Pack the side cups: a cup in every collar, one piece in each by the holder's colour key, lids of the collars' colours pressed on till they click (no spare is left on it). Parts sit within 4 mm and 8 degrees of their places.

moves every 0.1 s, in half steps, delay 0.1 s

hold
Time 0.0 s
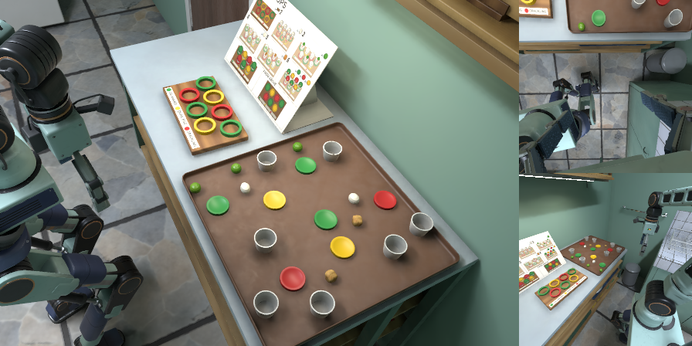C550 R420662375499600500567500426138e337584398

hold
Re494506482
hold
hold
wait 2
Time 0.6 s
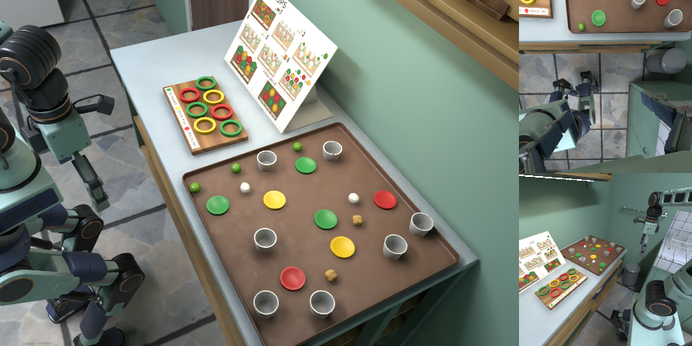C550 R420662375500600500567500426138e336584395

B501498499
B502494496
B504489493
B506483489
B507479486
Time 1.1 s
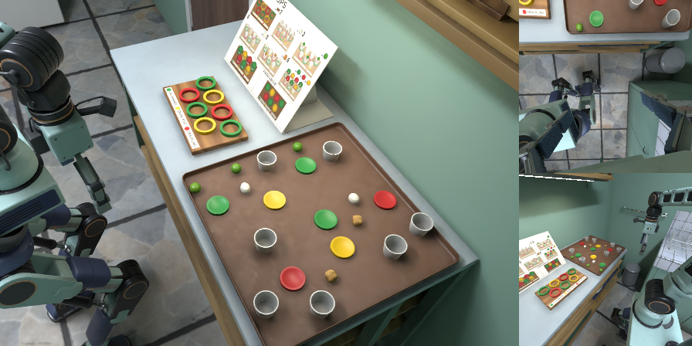C550 R423662373500600500566500425138e340584393

B508475484
B509471482
B511468480
B512465478
B512464476
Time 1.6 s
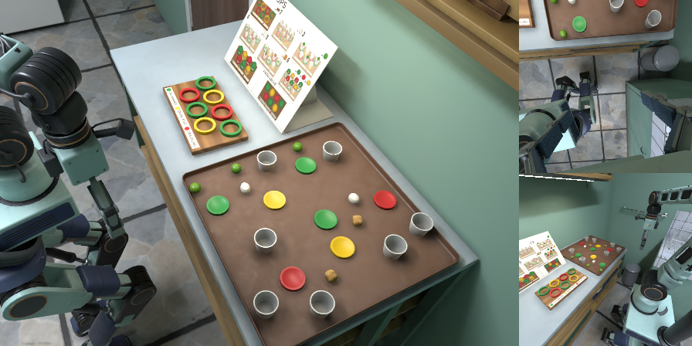C550 R434662359500600500560500420138e353584385

B511464476
B512463476
B512463477
B512465478
B511467479
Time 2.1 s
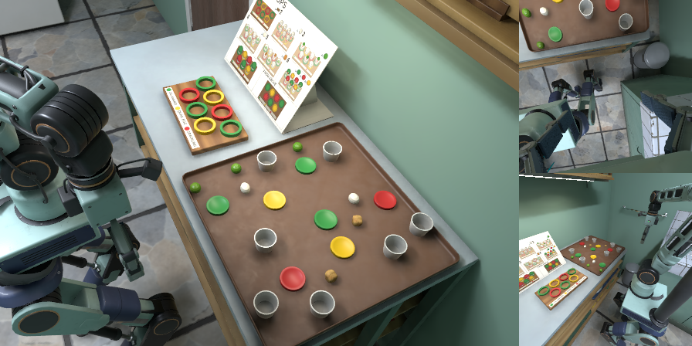C550 R447662340500600500553500415138e368584374

B510470480
B508473482
B507477485
B506481488
B505486491
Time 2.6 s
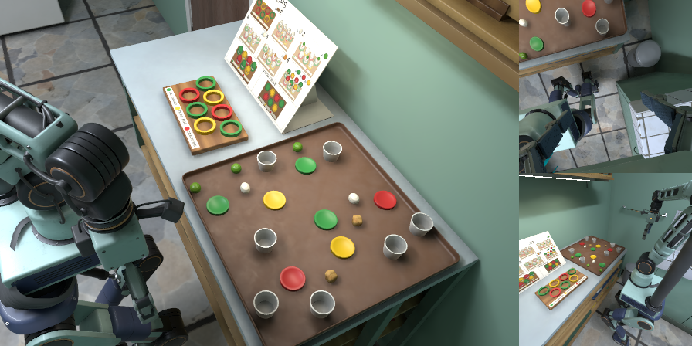C550 R455662326500600500547501412138e378584365

B504491494
B502496497
hold
hold
R513506516500500500460
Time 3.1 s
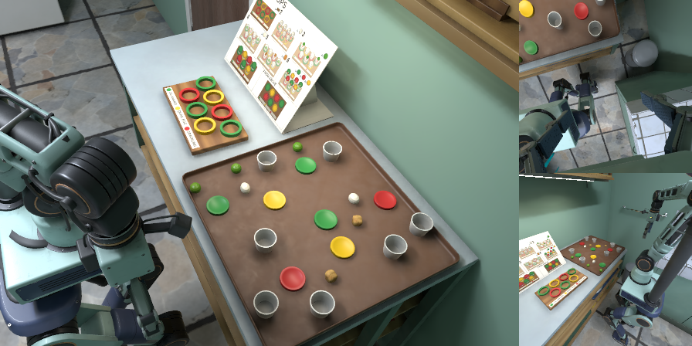C550 R457662322500600500546500411138e380584363

R526512536500500498460
R538516553500498498460
R546520563503498497500
R555524574503498495500
R561526584503498495500
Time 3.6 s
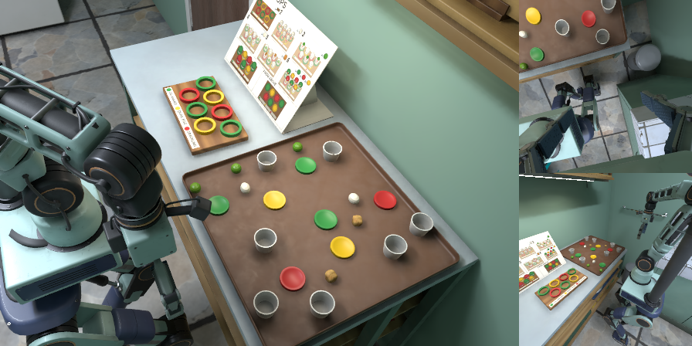C550 R466667335501600501547500412137e385583365

R561526586503496495460
R561526584504496493460
R561526584504498493462
R563526584506498493500
R563526584506496493500
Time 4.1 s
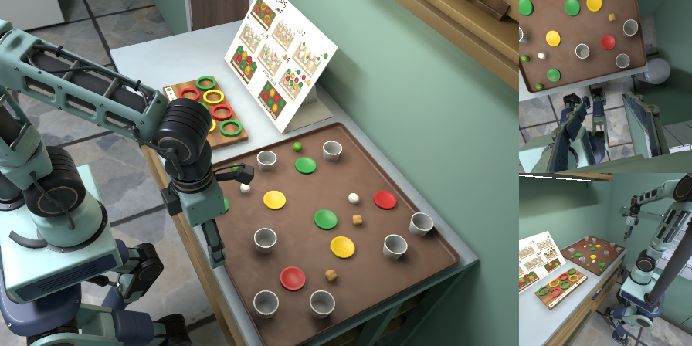C550 R483674358505600503549500413073e398580371

R563526584504496493500
R563526586504496493500
R563526584504496493500
R564526582504496491500
R565526585504496491500
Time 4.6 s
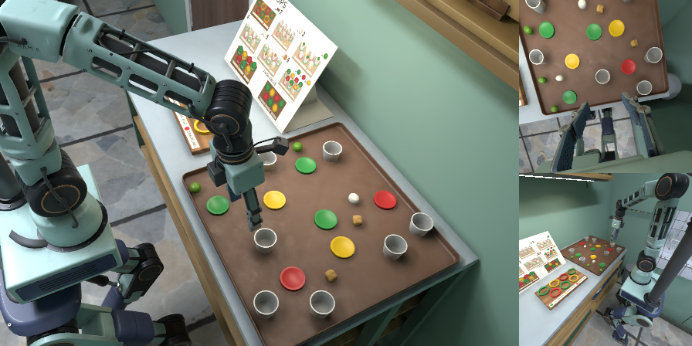C550 R500682381510599507552501415071e413581383

R563524584504498493500
R564524582504498493500
R565526585504496491500
R563526584504496491500e550522554
R563526584504496493500
